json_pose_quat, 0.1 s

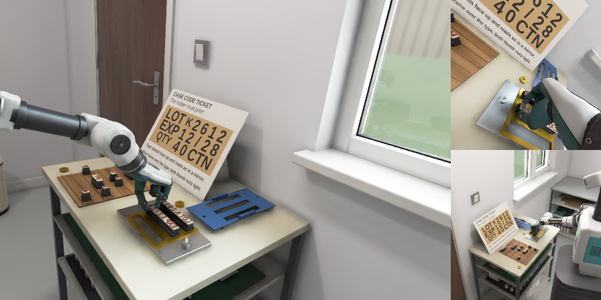R 364 -629 42, 0 0 -100, 94 -34 0, 7, tips 15 31 124, 16 61 125, 7 45 62, -10 43 56, -22 42 51. Base. Camera -184 -1095 458, 85 42 -33, 48 -87 11
{"arm": {"position": [0.364, -0.629, 0.042], "rotation": [0.001, 0.819, 0.574, 0.000], "gripper": 0.007, "thumb": [0.015, 0.031, 0.124], "index": [0.016, 0.061, 0.125], "middle": [0.007, 0.045, 0.062], "ring": [-0.010, 0.043, 0.056], "little": [-0.022, 0.042, 0.051]}, "base": [0.000, 0.000, 0.000]}

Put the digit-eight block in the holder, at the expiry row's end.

{"arm": {"position": [0.365, -0.627, 0.055], "gripper": 0.013, "thumb": [0.015, 0.025, 0.124], "index": [0.016, 0.068, 0.125], "middle": [0.007, 0.044, 0.064], "ring": [-0.010, 0.042, 0.058], "little": [-0.022, 0.041, 0.052]}}
